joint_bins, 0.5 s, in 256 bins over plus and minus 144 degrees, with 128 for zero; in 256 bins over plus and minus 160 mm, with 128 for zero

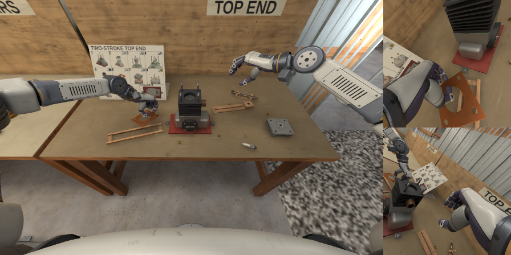R joints 75 58 -66 96 104 -38 -22, 638 -184 265, 32 38 -87, 56 66 50, 40, tips 15 19 124, 21 74 126, 4 74 125, -13 75 122, -28 76 109. L joints 97 43 -118 81 113 -37 -9, 629 204 65, -15 -5 -99, -78 61 9, 7, tips 18 -30 107, 18 -61 108, 6 -43 70, -10 -41 62, -22 -39 56. Torso joints 699. Base. Head 0 50. Camera 127 1 565, 64 0 -77, 0 -100 0

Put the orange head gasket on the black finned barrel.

128 128 128 128 128 128 128 108 128 128 128 128 128 128 128 128 128 128 128 128 128 128 128 140 123 124 136 115 125 159 0 128 128 128 128 128 128 128 128 128 128 128 128 128 128 128 127 128 128 128 128 128
